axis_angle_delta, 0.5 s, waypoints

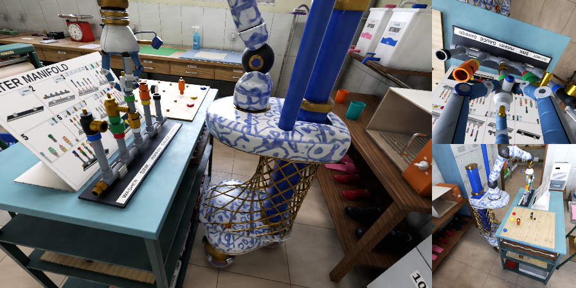R 411 258 1032, 0 3 -100, 27 96 3, 24, tips 0 -17 144, 10 16 143, -23 6 146. Base. Camera 98 754 1235, 9 -81 -58, -99 -16 6

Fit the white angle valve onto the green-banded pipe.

position: 0.0 -0.1 -0.4; rotation: 0.17 0.25 0.95 3.7; gripper: 3.4; thumb: -0.2 3.4 -2.4; index: -3.0 -3.7 -3.7; middle: 5.2 -1.4 -4.8
base: 0.0 0.0 0.0
